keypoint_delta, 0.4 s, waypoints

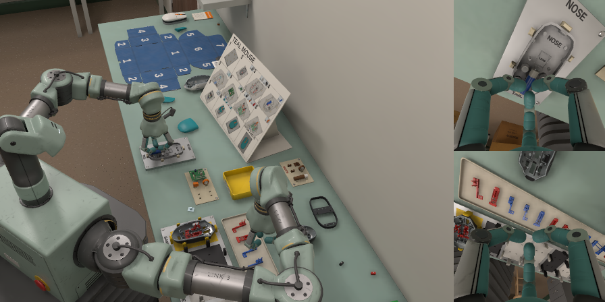R 109 1041 717, 0 100 1, 27 1 -96, 13, tips 0 -14 132, 12 7 132, -13 7 133. L -233 1136 1169, 0 100 0, 98 0 -18, 11, tips 0 13 132, 12 -7 132, -12 -7 133. Base. Camera 1175, 1 70 72, 100 -1 0

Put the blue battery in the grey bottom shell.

R500500500499500505501500496t500500500i500500500m500500500 L500500500490500502510500498t500492500i493504500m507504500 B500500500
